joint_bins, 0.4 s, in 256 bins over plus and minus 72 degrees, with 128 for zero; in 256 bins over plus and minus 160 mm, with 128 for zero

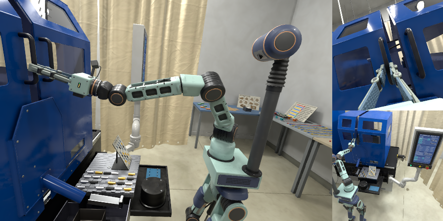R joints -54 43 -54 79 19 -30 16, 817 252 1462, 96 13 26, 13 -99 0, 15. Torso joints 429. Base. Camera 378 833 1514, -2 -96 -26, -100 0 9

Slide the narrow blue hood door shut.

134 124 132 133 118 123 133 22 128 128 128 128
